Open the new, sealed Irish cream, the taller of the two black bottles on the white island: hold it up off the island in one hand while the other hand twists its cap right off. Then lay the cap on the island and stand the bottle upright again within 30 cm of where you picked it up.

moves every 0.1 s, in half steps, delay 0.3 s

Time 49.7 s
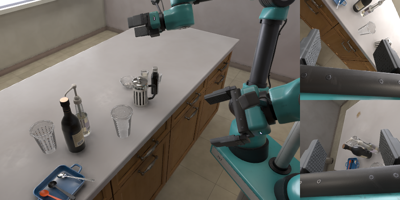C538 R480585473403523504519564574094 L533591347418552523498457590094

hold
R496498498502498500500 L496502500504496497500
R489494495504496502500 L490508501513492494500
R477488489505492507500 L480518502528484485500
R466480482509486509500 L470530500543474477500
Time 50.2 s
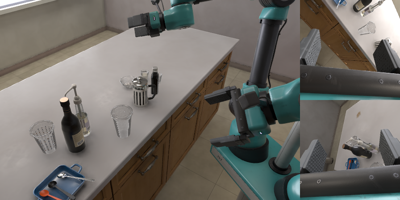C538 R480585473403523504518564574094 L533591347418552523497456590094

R455474474513480512500 L459542505556464469500
R445470469517474512500 L453548508565456462500
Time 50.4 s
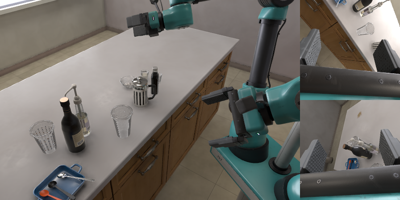C538 R479584473402522503516563576094 L532592347419553523492450586094

R444472463518472514500 L452552514568452458500
R445474459519472512500 L455554519570450456500
